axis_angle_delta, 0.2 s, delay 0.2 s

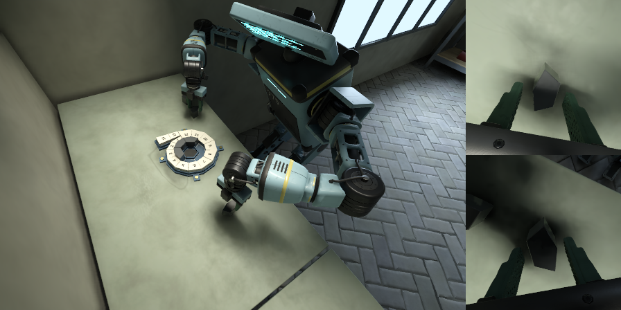R 436 -241 49, 1 0 -100, -68 73 0, 51. L 497 311 65, 1 -1 -100, -36 93 -1, 51. Base. Camera 696 607 768, -33 -54 -78, -90 43 8

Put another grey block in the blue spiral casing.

right position: 0.0 0.0 -0.8; rotation: 0.08 -0.89 -0.44 0.1
base: 0.0 0.0 0.0
